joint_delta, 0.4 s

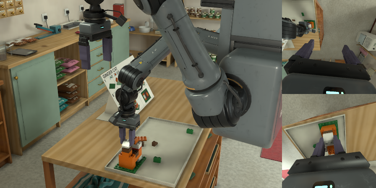R joints 104 -1 -122 87 -59 16 -100, 472 23 132, 0 0 -100, 99 14 0, 30. L joints 161 23 -138 96 -81 60 139, 440 230 533, 0 0 -100, 0 100 0, 94. Torso joints 777. Base. Camera -202 997 831, 49 -78 -38, -85 -53 0

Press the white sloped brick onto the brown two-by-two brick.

R492497495495504495498470 B500500500
